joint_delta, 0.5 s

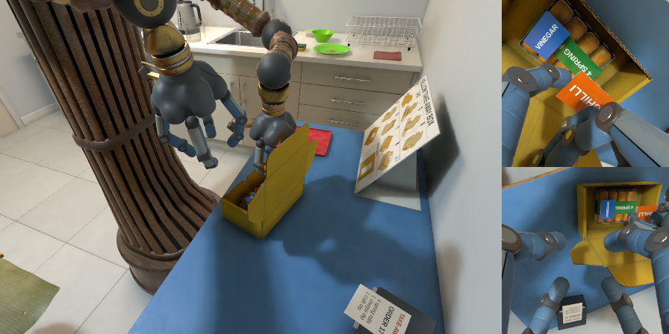R joints 77 104 -102 128 101 -59 16, 533 -325 1099, 7 25 -97, 86 47 18, 65, tips 0 -42 179, 42 0 179, 0 42 179, -42 0 179. L joints 12 59 -84 92 59 -96 62, 596 -116 908, 0 1 -100, -96 26 1, 0, tips 0 -34 115, 35 -1 182, 0 7 140, -34 -1 182. Torso joints 423. Base. Camera 802 -721 1408, -33 71 -62, 92 39 -3

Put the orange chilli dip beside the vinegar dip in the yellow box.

R500500500500500500500501t500500500i500500500m500500500r500500500 L494499501497497505502500t500501504i496500499m500504494r504500499 B500500500
